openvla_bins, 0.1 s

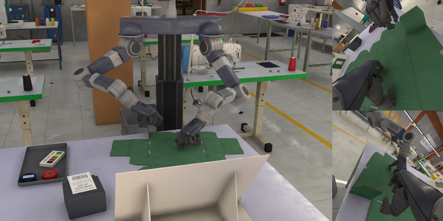R -69 80 1627, 16 93 33, 98 -10 -18, 19, tips 17 23 106, 17 71 108, 6 43 74, -10 41 66, -22 39 59. L 100 163 1598, 1 93 36, 89 -17 43, 31, tips 16 -15 107, 16 -79 107, 6 -44 75, -10 -40 66, -21 -39 60. Base. Camera 732, 0 -93 -36

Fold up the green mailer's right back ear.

123 136 112 128 130 128 64 128 126 128 128 130 128 128 128 128 128 128 128 128 128 128 128 128 128 128 128 128 93 128 128 128 128 128 128 128 128 128 128 128 128 128 128 128 128 128 128
